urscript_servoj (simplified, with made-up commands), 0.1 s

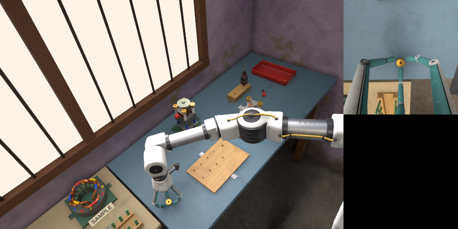R joints 87 -19 -97 34 -90 82 84, 581 255 20, 0 0 -100, -85 52 0, 37, tips 0 -25 200, 21 12 199, -22 13 200. Torso joints 314. Base. Camera 95 497 1004, 59 -43 -68, -69 -71 -15
servoj([1.5252, -0.3317, -1.6865, 0.5853, -1.5700, 1.4381, 1.4728])
rq_move(201)
set_thumb([0.000, -0.025, 0.200])
set_index([0.021, 0.012, 0.199])
set_middle([-0.022, 0.013, 0.200])
set_torso([0.314])
set_base([0.000, 0.000, 0.0000])

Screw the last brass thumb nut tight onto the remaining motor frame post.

servoj([1.5184, -0.3343, -1.6892, 0.5767, -1.5725, 1.4318, 1.4686])
rq_move(200)
